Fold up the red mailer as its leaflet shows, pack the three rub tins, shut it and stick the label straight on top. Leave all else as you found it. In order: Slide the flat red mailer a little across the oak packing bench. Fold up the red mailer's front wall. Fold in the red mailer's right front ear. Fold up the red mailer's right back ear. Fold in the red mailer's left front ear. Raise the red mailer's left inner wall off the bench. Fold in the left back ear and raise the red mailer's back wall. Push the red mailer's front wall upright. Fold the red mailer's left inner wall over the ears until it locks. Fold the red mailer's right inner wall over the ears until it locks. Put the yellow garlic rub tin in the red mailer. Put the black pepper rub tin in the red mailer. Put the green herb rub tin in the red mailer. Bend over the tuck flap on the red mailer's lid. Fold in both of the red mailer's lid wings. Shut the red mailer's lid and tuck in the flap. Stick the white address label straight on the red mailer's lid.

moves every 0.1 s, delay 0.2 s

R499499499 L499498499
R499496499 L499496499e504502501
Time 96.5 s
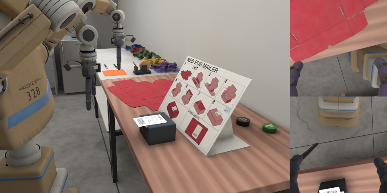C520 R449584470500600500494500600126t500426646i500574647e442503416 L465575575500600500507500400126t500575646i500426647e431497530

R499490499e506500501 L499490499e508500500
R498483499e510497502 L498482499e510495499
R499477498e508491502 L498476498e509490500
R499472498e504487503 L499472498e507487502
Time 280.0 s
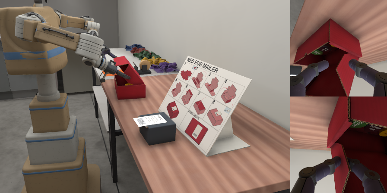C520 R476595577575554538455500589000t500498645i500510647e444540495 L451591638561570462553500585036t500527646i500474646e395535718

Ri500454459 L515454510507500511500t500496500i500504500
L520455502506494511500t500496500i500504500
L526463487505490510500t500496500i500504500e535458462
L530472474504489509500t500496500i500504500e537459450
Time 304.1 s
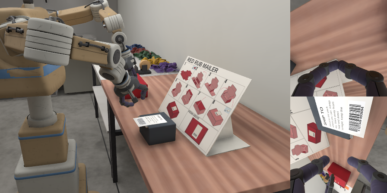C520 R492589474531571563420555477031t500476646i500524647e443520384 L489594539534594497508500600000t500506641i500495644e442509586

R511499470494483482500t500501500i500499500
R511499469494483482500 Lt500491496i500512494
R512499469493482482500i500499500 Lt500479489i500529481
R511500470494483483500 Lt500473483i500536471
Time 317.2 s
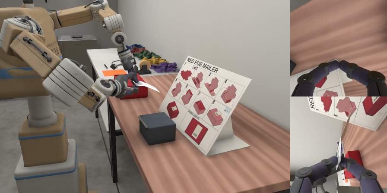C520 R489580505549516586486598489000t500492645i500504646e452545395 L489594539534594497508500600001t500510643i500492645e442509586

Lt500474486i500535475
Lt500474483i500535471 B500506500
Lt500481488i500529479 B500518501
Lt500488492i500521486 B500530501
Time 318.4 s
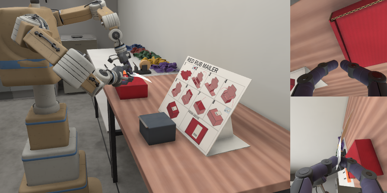C520 R480580547547516586486598489000t500492645i500504646e443545440 L480594582534594498507500600003t500511643i500492646e431509631

Lt500481488i500528479 B501547502
Lt500488493i500520487 B501537502
Lt500495497i500512494 B500525501
Lt500501500i500502499 B500514500
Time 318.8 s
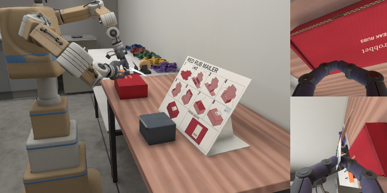C520 R475580570547517587486598489000t500492645i500504646e439545461 L474594605534594498506500600000t500505641i500495643e426509651

Lt500506502i500495503
hold
Lt500503501
Lt500488494i500517490
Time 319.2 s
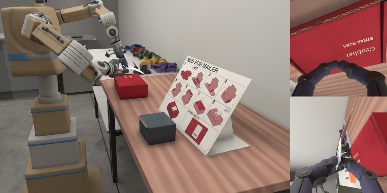C520 R474580575547516587486598489000t500492645i500504646e438545464 L473594609534594498506500600000t500510643i500493645e425509654

Lt500475487i500534476
R498498502 Lt500474484i500535471
Lt500482490i500527481
Lt500489494i500519488
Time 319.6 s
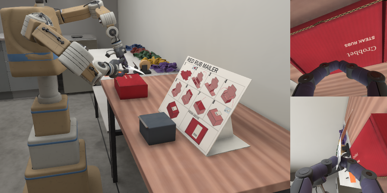C520 R474580575547516587486598489000t500492645i500504646e439545464 L473594609534594498506500600000t500505641i500496643e425509655

Lt500495497i500511494
Lt500502500i500502499
Lt500506502i500495502
hold
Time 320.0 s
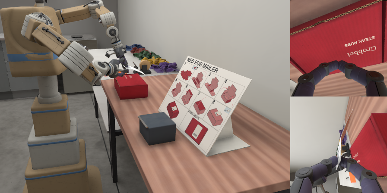C520 R474580575547516587486598489000t500492645i500504646e439544464 L473594609534594498506500600000t500506641i500495644e425509654

hold
Lt500489495i500516492
Lt500477487i500532478
Lt500474484i500536472
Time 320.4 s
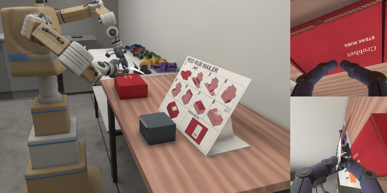C520 R474580575547516587486598489000t500492645i500504646e439545464 L473594609534594498506500600003t500511643i500491645e425509655

Lt500480488i500529479
Lt500487492i500521486
Lt500493496i500513493
Lt500500499i500504499
Rt500510495i500487494 Lt500506502i500495503
hold
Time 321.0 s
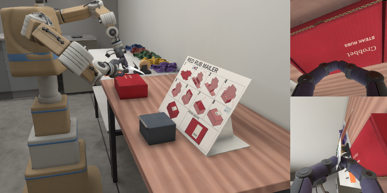C520 R474580575547516587486598489000t500492645i500504646e439545464 L473594609534594498506500600000t500506641i500495643e425509655

hold
Lt500491497i500512494
Lt500479489i500529481
Lt500472483i500537470
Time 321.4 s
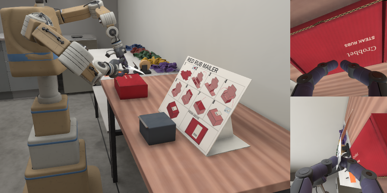C520 R474580575547516587486598489000t500493645i500504646e439545464 L473594609534594498506500600003t500511643i500491646e425509655

Lt500479487i500530478
Lt500486492i500522486
Lt500493496i500514492
Lt500499499i500505498
Lt500506502i500496502
hold
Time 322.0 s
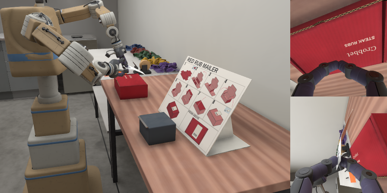C520 R474580575547516587486598489000t500493645i500504646e439545464 L473594609534594498506500600000t500506641i500495643e425509655

Li500497502
Lt500491496i500512494
L499498501t500481491i500526484
L509489497500505500500t500487494i500519489
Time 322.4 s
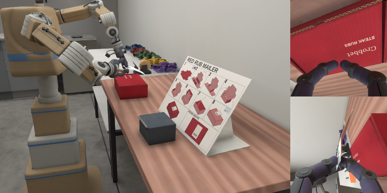C520 R474580575547516587486598489000t500493645i500504646e439545464 L473594609534594498506500600002t500511643i500492645e425509655

L523476492500512499500t500502500i500501498
L530470489499514499500t500515503i500485504
L529471489500514500500t500517503i500481504
R495504512500500501500 L519480493500509500500t500512503i500485504
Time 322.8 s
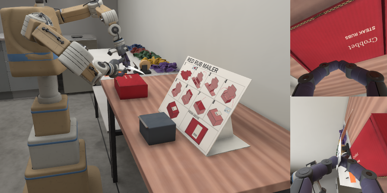C520 R474580575547516587486598489000t500493645i500504646e439544464 L480588607534594494517500599000t500508642i500494643e425506651

R490511529499501502500 Lt500504501i500494501
R488515538499502502500 Lt500499501
R487516540499502502500 Li500501499
R487515536499502502500 Lt500498500
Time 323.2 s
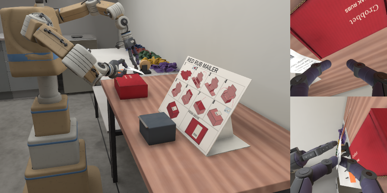C520 R472584583547518586484598488000t500493645i500504646e443552473 L487581604533594491527500596028t500523645i500479647e424504646

R489513532e507520535 Li500501500
R492508520499501501500 Lt500499500i500501500
R495503509 Lt500499500
Li500501500
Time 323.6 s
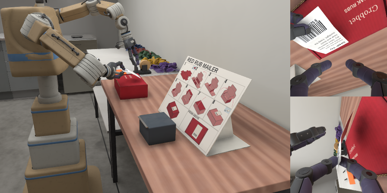C520 R467591597549520585482598488000t500493645i500504646e446560487 L487581604533594491527500596024t500521646i500480647e424504646

Lt500499500i500501500
Lt500499500i500502500
hold
R499500501 L498500501
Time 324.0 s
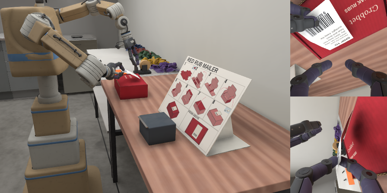C520 R467591598549520585481597487000t500493645i500504646e446561487 L487581604533594491527500596022t500520646i500481647e424504646

R499504500 L498505501500501500500
R498508500 L498510501
R499508500499501503500 L497512500
R499507501498501507500 L497512500
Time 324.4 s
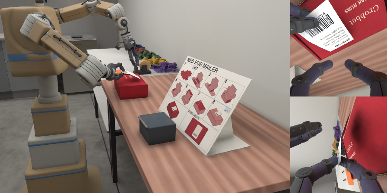C520 R467593598549521585481597487000t500493645i500504646e445562487 L487584604533594491528500596020t500519646i500482647e425506646

R499506502497500511500 L497511500
R499506501497499515500 L497511501
R499506501496499517500 L497511501
R499505501495500516500 L497510501
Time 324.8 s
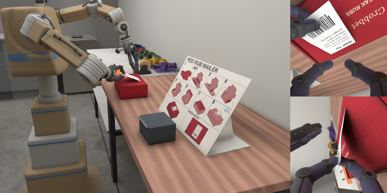C520 R467597598545531584466593484000t500493645i500504646e447558487 L486590604533594490528500596020t500519646i500482647e425509647

R499502500 L498505501
R498499500499500503500 L498501501
hold
hold
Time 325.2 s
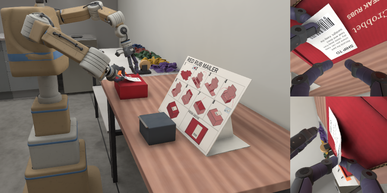C520 R467599598540540582453586481000t500493645i500504646e450553487 L486593604533594490528500596020t500519646i500482647e426511647

L499515501
R499499501 L500530501
L500525501
L499511501
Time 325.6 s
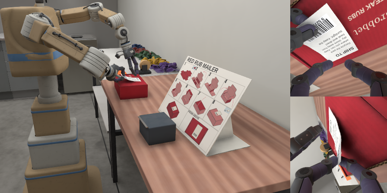C520 R467599598540540582453586481000t500493645i500504646e450553487 L486599604533594490528500596020t500519646i500482647e427515646

L498504501
L498506501
hold
Lt500499500i500503499
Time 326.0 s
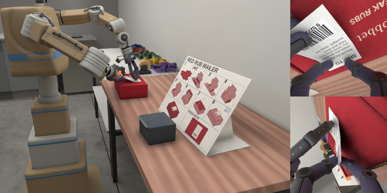C520 R467599598540540582453586481000t500493645i500505646e450553487 L487602604533594490528500596020t500519645i500482646e427517646

Lt500495499i500509498
Lt500491497i500515495
Lt500490497i500516494
Lt500494498i500512495
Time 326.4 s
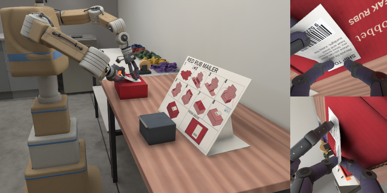C520 R467599598540540582453586481000t500493645i500505646e450553487 L487602604533594491528500596013t500515644i500486645e427518646

Lt500497500i500503499
Rt500507496i500490495 Lt500511504i500484505
R499497500t500503499i500496499 L496503498t500513505
R500496501t500499500i500501500 L497504499t500514505
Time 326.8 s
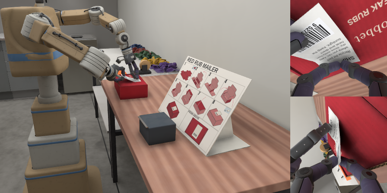C520 R467599598540540582453586481000t500493645i500505646e450553487 L487603604533594491528499596003t500512643i500492643e427518646

R501495501t500497500i500503500 Lt500513505i500492503
R501495502t500495500i500505500 Lt500513505i500493503
R499497501t500493500i500510499 Lt500514505i500493503
R497499501t500496501i500510500 Lt500515504i500492502
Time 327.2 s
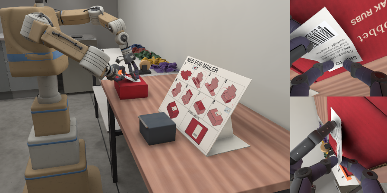C520 R468598598540540582453586481002t500489645i500508647e450552487 L486602603533594491528500596016t500516644i500484645e427518646

R495500500i500508499 Lt500516504i500492502
R494500500 Li500492502
R494500500 Lt500517505i500492503
R493500500t500499500i500500499 Lt500518505i500492503
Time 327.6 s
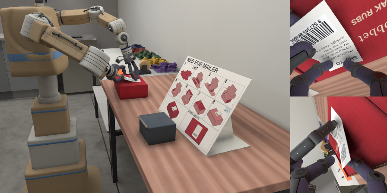C520 R467598598541540582453586481017t500485646i500519647e450552487 L486602603533594490528500596018t500517644i500482646e427518646

Ri500499499 Li500491503
Ri500499499 Lt500519505
Ri500499499 Lt500519505
Ri500499499 Lt500520505
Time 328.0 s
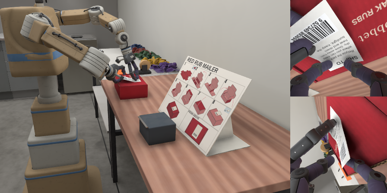C520 R467598598541540582453586481016t500484646i500517647e450553487 L486602603533594490528500596020t500518645i500481646e427518646

Ri500499499 Li500492502
R496500500i500498500 Lt500521504i500492502
hold
R496499500
R496499500
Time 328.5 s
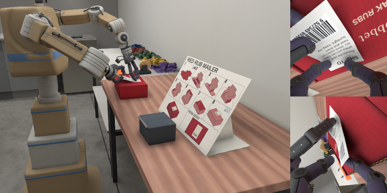C520 R466598598540540582453586481015t500484646i500516646e450553487 L486602603533594490528500596023t500519645i500479647e427518646

Ri500499499
Li500494502
hold
hold
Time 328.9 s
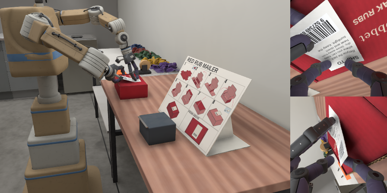C520 R466598598540540582453586481014t500484646i500515647e450553487 L486602603533594490528500596023t500519645i500479647e427518646

Ri500500501 Lt500519504
hold
Li500495502
R500499501
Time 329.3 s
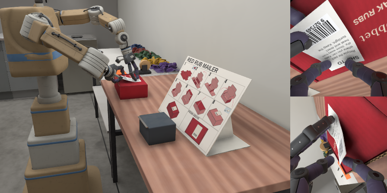C520 R465598598540540582453586481014t500484646i500515647e450553487 L486602603533594490528500596024t500519645i500479647e427518646

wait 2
Lt500518504
hold
R495499500e501498500 Lt500520503i500493501
R489498498 L499506505t500521503
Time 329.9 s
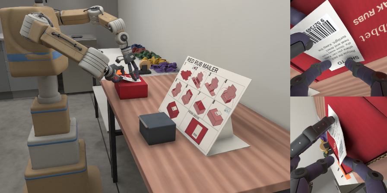C520 R466598598540540582453586481014t500484646i500515647e450553487 L486602603533594490528500596024t500519645i500479647e427518646

R484497497
R482497497
R485494491 L497502505i500494502
R491489481 L494496503
